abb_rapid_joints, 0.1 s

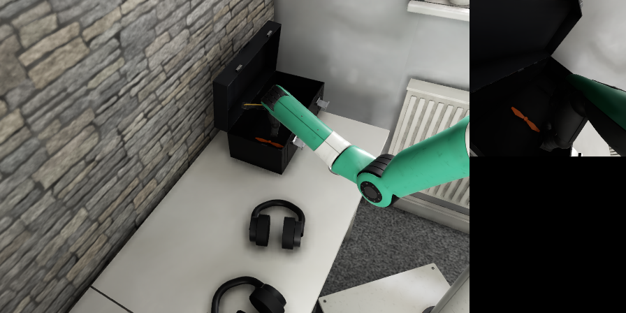R joints 66 23 77 -32 -77 58, 266 -650 110, 0 -5 -100, -53 -85 5, 26, tips 24 24 135, 25 87 135, 8 55 93. Camera 590 283 1035, -11 -67 -74, -96 25 -9
MoveAbsJ [65.7,23.4,77.0,-32.3,-76.9,57.6], vmax, fine, tool0;
g_MoveTo 26.1;
Set_thumb [24.0,24.1,134.9];
Set_index [25.1,86.6,135.4];
Set_middle [8.5,54.5,92.8];

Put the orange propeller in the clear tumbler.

MoveAbsJ [64.6,27.5,64.2,-35.0,-77.6,71.0], vmax, fine, tool0;
g_MoveTo 14.5;
Set_thumb [24.0,34.1,132.9];
Set_index [26.1,81.6,135.4];
Set_middle [8.5,54.5,92.7];
